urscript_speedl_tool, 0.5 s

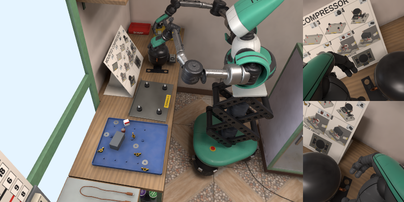R 67 864 1481, 5 96 -27, -99 8 8, 50, tips 15 15 124, 24 79 125, 6 79 125, -10 40 66, -21 39 60. L 40 854 1267, 8 96 25, 99 -6 -11, 50, tips 15 -14 124, 23 -80 126, 6 -80 125, -10 -41 66, -22 -39 59. Base. Camera 1848, 0 73 69, 100 0 0

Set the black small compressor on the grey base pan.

speedl(in_tool([0.000, 0.000, 0.000, 0.00, 0.00, 0.00]), a=5) # right
rq_move(122) # right
set_thumb([0.000, 0.000, 0.000]) # right
set_index([0.000, 0.000, 0.000]) # right
set_middle([0.000, 0.000, 0.000]) # right
set_ring([0.000, 0.000, 0.000]) # right
set_little([0.000, 0.000, 0.000]) # right
speedl(in_tool([0.000, 0.000, 0.000, 0.00, 0.00, 0.00]), a=5) # left
rq_move(121) # left
set_thumb([0.000, 0.000, 0.000]) # left
set_index([0.000, 0.000, 0.000]) # left
set_middle([0.000, 0.000, 0.000]) # left
set_ring([0.000, 0.000, 0.000]) # left
set_little([0.000, 0.000, 0.000]) # left
set_base([0.000, -0.047, 0.036])
